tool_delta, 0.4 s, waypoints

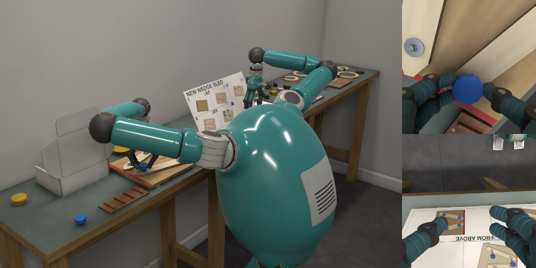R 236 697 1902, 0 100 0, -65 0 -76, 49, tips 0 -34 146, 12 32 147, -12 32 147. L -223 804 1557, 0 100 0, 99 0 -17, 28, tips 0 23 145, 12 -22 147, -12 -22 146. Base. Camera 865, 0 40 92, 100 0 0

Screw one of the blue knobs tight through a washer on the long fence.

R500500500500500500501t500500500i500500500m500500500 L498499501499500611485t500490497i500506499m500507498 B500500500
